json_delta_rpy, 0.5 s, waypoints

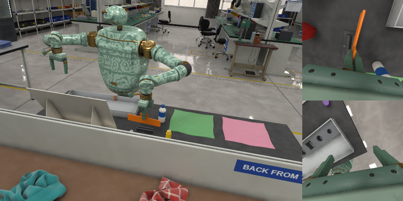R 415 -260 1019, 0 0 -100, -1 -100 0, 110. L 447 415 889, 1 -1 -100, -98 -18 -1, 4. Base. Camera 1394 884 1531, -81 -37 -45, -45 89 7

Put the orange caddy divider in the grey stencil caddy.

{"right": {"position": {"x": 0.1, "y": -0.2, "z": -0.1}}, "left": {"position": {"x": -45.7, "y": -121.2, "z": 60.8}, "rotation": {"roll": 0.2, "pitch": 0.2, "yaw": -32.8}, "grip": 0.01}, "base": {"forward": 0.1, "left": -0.1, "turn_left": 0.0}}
